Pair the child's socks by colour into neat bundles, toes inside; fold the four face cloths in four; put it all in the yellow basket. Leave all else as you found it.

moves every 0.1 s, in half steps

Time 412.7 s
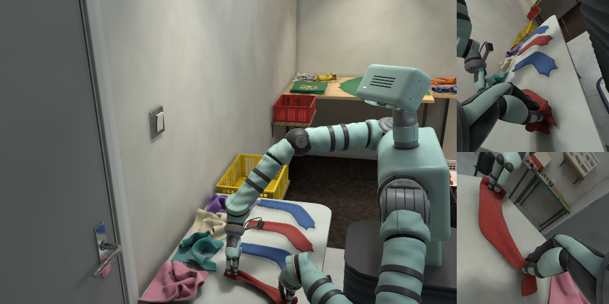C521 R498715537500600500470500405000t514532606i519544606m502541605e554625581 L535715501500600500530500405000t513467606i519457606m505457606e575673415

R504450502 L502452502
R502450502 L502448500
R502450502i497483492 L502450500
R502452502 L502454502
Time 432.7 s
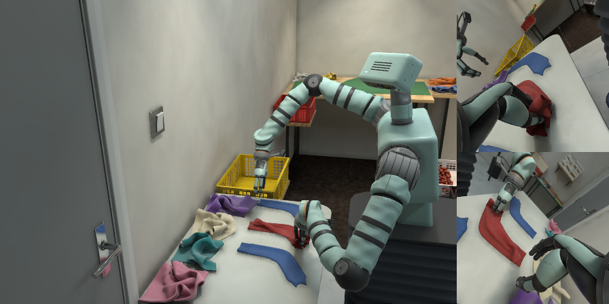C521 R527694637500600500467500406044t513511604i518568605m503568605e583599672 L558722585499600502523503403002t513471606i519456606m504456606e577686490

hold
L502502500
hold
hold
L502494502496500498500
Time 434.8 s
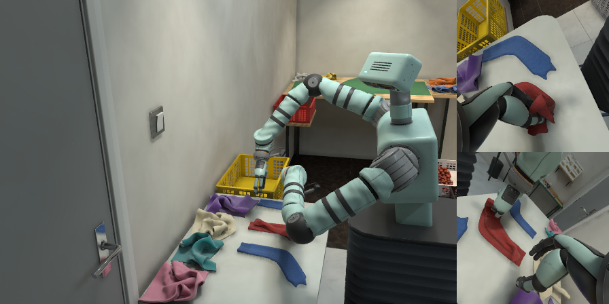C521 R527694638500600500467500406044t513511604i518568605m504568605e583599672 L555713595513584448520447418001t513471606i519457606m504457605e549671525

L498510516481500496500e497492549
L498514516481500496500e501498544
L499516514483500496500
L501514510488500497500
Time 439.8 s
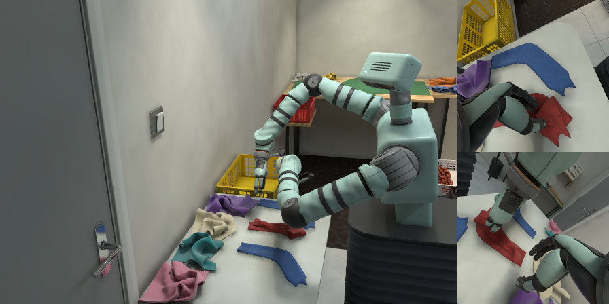C521 R527694637500600500467500406044t513511604i518568605m504568605e583599672 L553708608514586450525448418023t513478605i517443606m503443606e547667538

L502470496523494506500
L503472494523494508500
L503472492523494508500
L503472492521492508500
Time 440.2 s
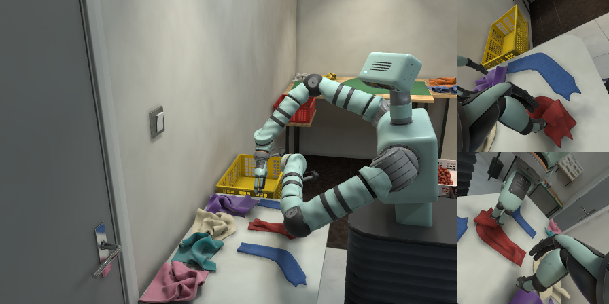C521 R527694638500600500467500406044t513511604i518568605m503568605e583599672 L553703607511594467532466412023t513478605i517443606m503443606e548670530

L503474494519492506500
L503478494519496506500
L501480494515496504500
L503486494510496503500
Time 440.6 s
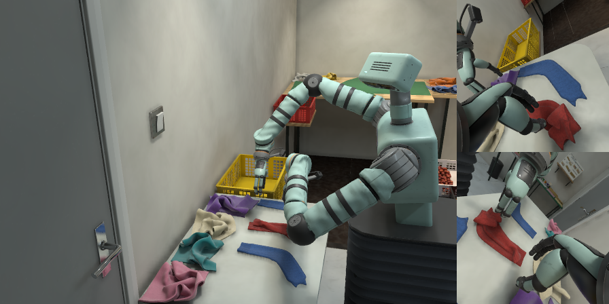C521 R527694637500600500467500406044t513511604i518568605m503568605e583599672 L553698606508598481537480409023t513478605i517443606m503443606e549672524

L504492498
L502496500502500502500
L502496500
hold
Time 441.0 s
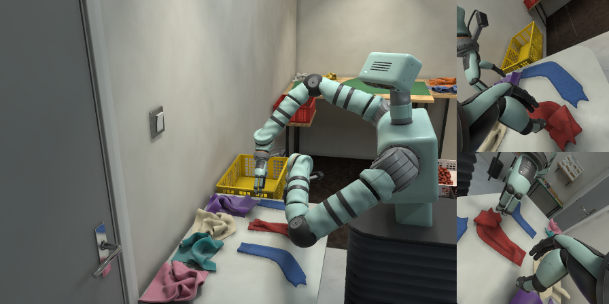C521 R527694638500600500467500406044t513511604i518568605m503568605e583599672 L553697606506599484538483409023t513478605i517443606m503443606e550672523

hold
hold
L502498500
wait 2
R504498504500506500500t500503500i500497500m500497500 L504500496504500502500t500502500i500498500m500498500
R507498509500514500500t500505500i500495500m500495500 L505504493508498503500t500507500i500492500m500492500
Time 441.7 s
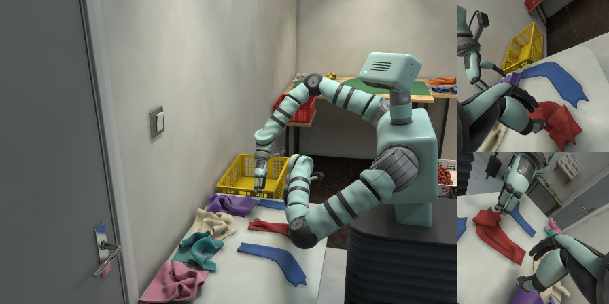C521 R527694638500600500463500407042t513512604i518566605m504566605e583599672 L553698606506599486538485409025t512479605i517442606m503442606e551673522

R512496515500522500500t500505500i500495500m500495500 L505506489511496505500t500513500i500487500m500487500
R512496519500528500500t500504500i500495500m500495500 L506506485513496507500t500516500i500484500m500484500
R512498521500530500500t500504500i500495500m500495500 L506508485517496508500t500518500i500483500m500483500
R512498521500534500500m500497500 L506510483519496508500t500517500i500485500m500484500
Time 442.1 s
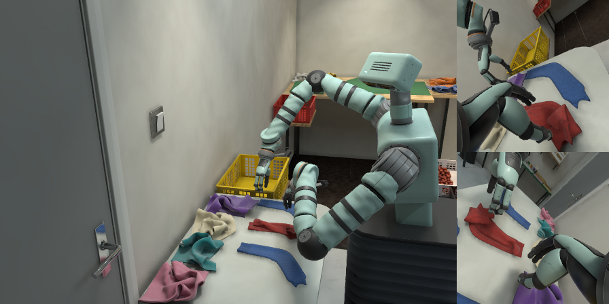C521 R529694643500600500444500417030t513517604i518560605m504560605e587596676 L554700603501600498541497409064t512498605i517422606m503422606e556678515

R514498521500536500500t500500501i500499500m499500500 L506510483519496510500i500490499m500490499
R514498521500534500500t500505499i500496499m500498499 L504508485517496510500e542530463
R512496521502534500500t500501500i500499500m500499500 L505506487517496508500
R512498521502536500500t500505499i500497500 L505506489519496508500
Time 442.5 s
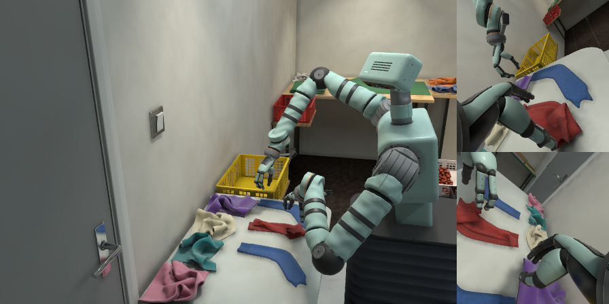C521 R532694647500600500423500436025t513520604i518557605m503558605e591595681 L554702601494599511544513411078t512507604i517418606m503415605e565685506

R512498519500536500500t501511498i500494499m500497500 L505504491519496510500
R512498519500534500500t500500501i500502500m500501500 L503502494517496510500
R512498517500534500500m500501500e524516536 L504500496513498507500
R512498517500534500500t499494501
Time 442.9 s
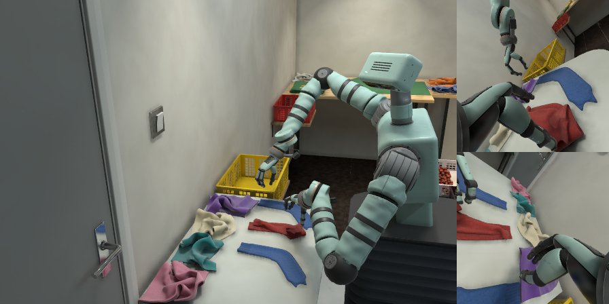C521 R534695651500600500409500459024t513522605i518558605m503559605e596596688 L555703600488597522544525414077t512507604i517418606m503415605e572688500

R512498517500534500500e527532541 L502498500502500500500
R512498517500536502500e526534539
R514498517500536500500e521532532
R512496515500534500500
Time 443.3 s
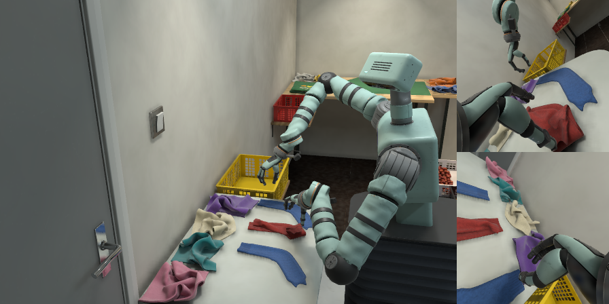C521 R536695656500600500401500485027t513520604i518559605m503559605e602603697 L555703600489597523544526414077t512507604i517418606m503415605e572688499

R509496513502534502500
R509496513500534502500
R511498511500532500500
R509498509500530500500
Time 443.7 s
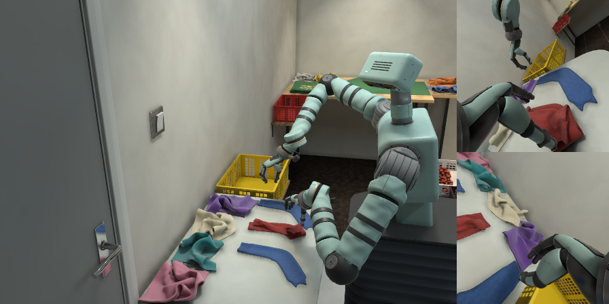C521 R538695659500600500401500511027t513520604i518559605m503559605e604605698 L555703600489597523544525414077t512507604i517418606m503415605e573688499

R507498507500524500500
R507496505502516500500
R504496502502508500500
hold
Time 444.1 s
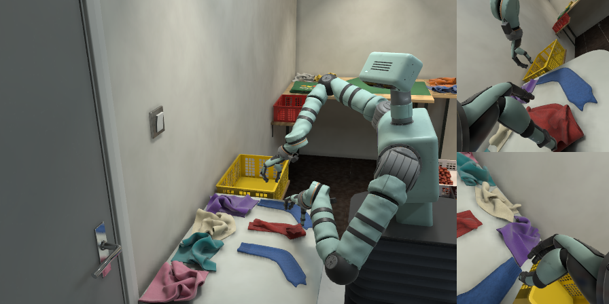C521 R539694660500600500402500522027t513520604i518559605m503559605e603605698 L555703600489597523544525414077t512507604i517418606m503415605e572688499

hold
L502506500
L502516500
L502522500
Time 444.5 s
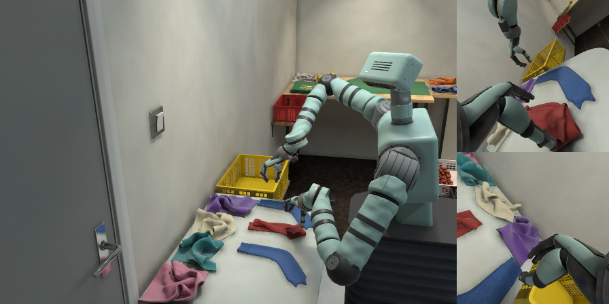C521 R539694660500600500402500521027t513520604i518559605m503559605e603605698 L555706600489597523544525414077t512507604i517418606m503415605e573688499

L502528500
L502534498
L502536498
L502534500
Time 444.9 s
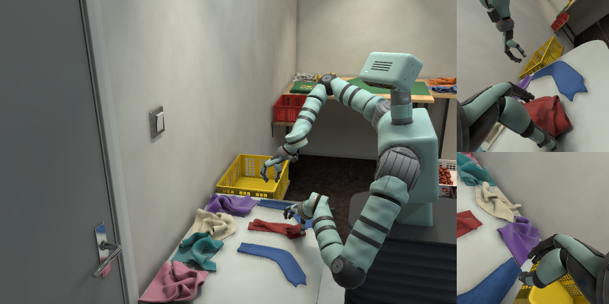C521 R539694660500600500402500521027t513520604i518559605m503559605e603605698 L555714600489597523544525414077t512507604i517418606m503415605e577690498

L502530500
R502498500 L500524498
L502516498
L502508500
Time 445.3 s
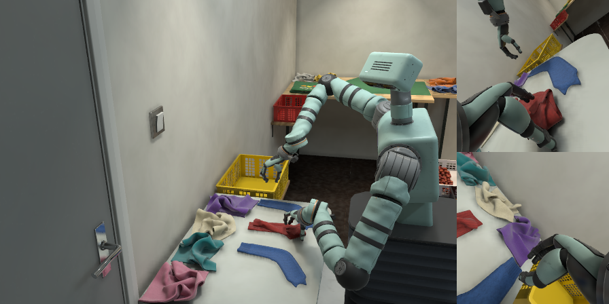C521 R539695660500600500402500521027t513520604i518559605m503559605e603605698 L555719600489597523544525414077t512507604i517418606m503415605e579691497

hold
hold
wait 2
L502498500496500498500t500494500i500499499m500505500
L502500500489500495500i500499499
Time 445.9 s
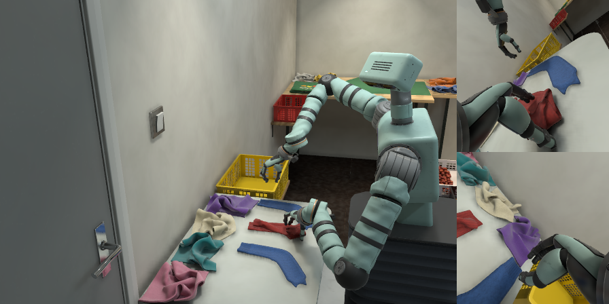C521 R539695660500600500402500521027t513520604i518559605m503559605e603605698 L555720600490597520545523413072t513503605i517420607m503418605e579691498

L500502500487500493500i500498499m500505500
L500502502487500493500t500496500m500505500
L502500502489500495500t500495500m500505500
L502500500489500495500t500495500m500505500
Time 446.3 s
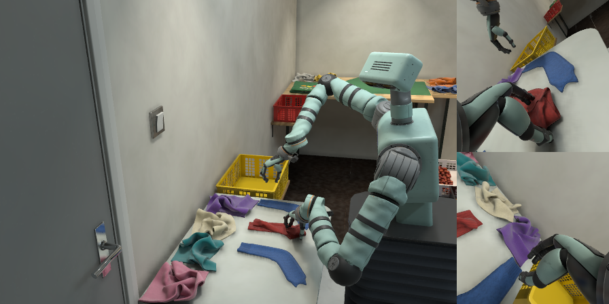C521 R539695660500600500402500521027t513520604i518559605m503559605e603605698 L555721600494599511546513412063t513498605i517421607m503424605e575691502

Lt500495500i501492498m500505500
Lt500495500m500505500
Lt500495500m500505500
L500498500t500496500m500505500
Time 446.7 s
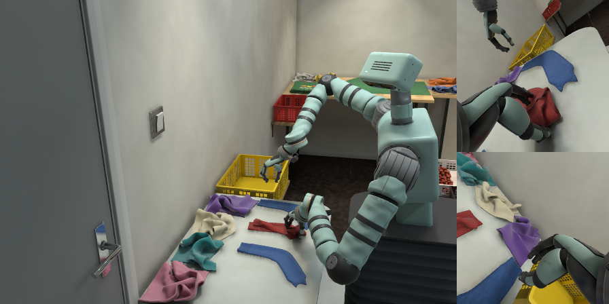C521 R539695660500600500402500521027t513520604i518559605m503559605e603605698 L555721600495599509546511412058t513492605i518413605m503430605e574690503

Lt500496500m500505500
L502498500t500496500m500505500
Lt500496500m500505500
Lt500496500m500505500
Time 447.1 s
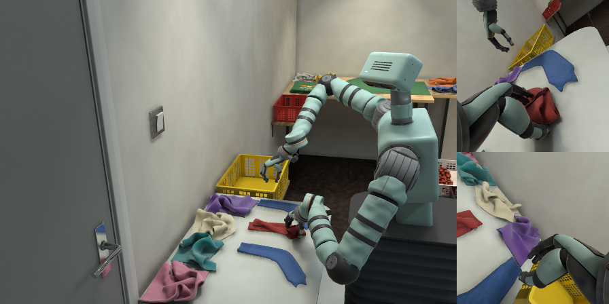C521 R539695660500600500402500521027t513520604i518559605m503559605e603605698 L555721600495599509546511412051t513488605i518413605m503436605e574690503

Lm500505500
Lt500497500m500505500
Lt500497500m500505500
Lt500497500m500505500
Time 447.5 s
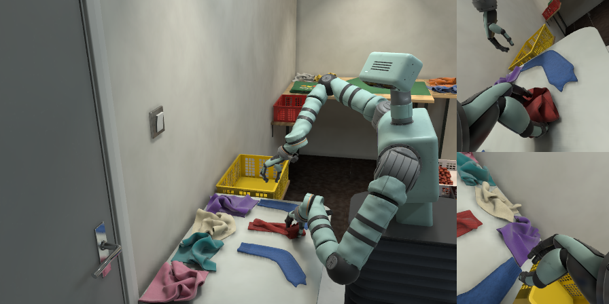C521 R539695660500600500402500521027t513520604i518559605m503559605e603605698 L555721600495599509546511412045t513485605i518413605m503442605e574690503

Lt500497500m500505500
Lt500497500m500505500
L502498500t500497500m500505500
Lt500497500m500505500
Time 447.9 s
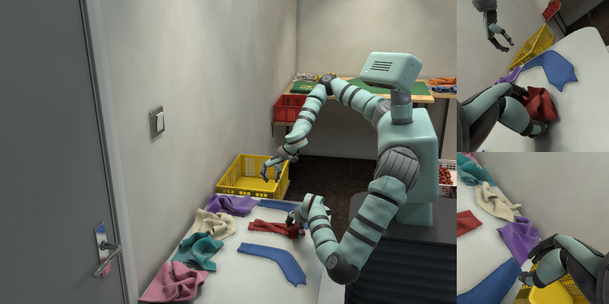C521 R539695660500600500402500521027t513520604i518559605m503559605e603605698 L555721600495599509546511412039t513482605i518413605m503448605e574691503

Lt500497500m500505500
Lt500496500m500506500
L502500498m500506500
Lt500496500m500506500
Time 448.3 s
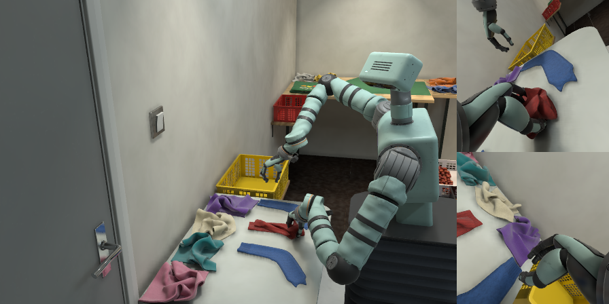C521 R539695660500600500402500521027t513520604i518559605m503559605e603605698 L555721600495599509546511412033t513479605i518413605m503453606e574691503

Lt500496500m500506499
Lt500496500m500507499
L500498500t500496500m500507499
Lt500495499
